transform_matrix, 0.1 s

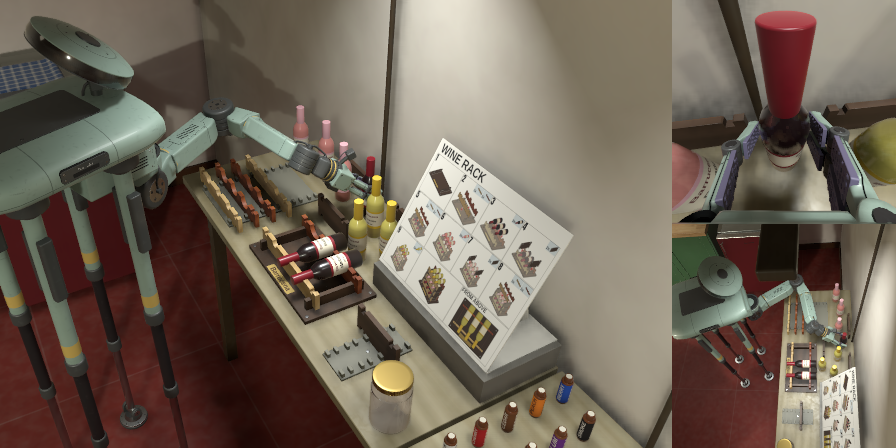R 735 -395 91, 71 -41 -57, -50 -87 0, 60. Base. Camera -630 -1403 1238, 61 51 -60, 65 -76 1
matrix: 0.499 -0.497 0.711 0.735 -0.284 -0.868 -0.407 -0.395 0.819 0.001 -0.574 0.091; gripper: 0.060
base: 0.000 0.000 0.000

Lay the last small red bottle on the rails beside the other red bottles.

matrix: 0.496 -0.498 0.711 0.737 -0.283 -0.867 -0.410 -0.397 0.821 0.002 -0.571 0.089
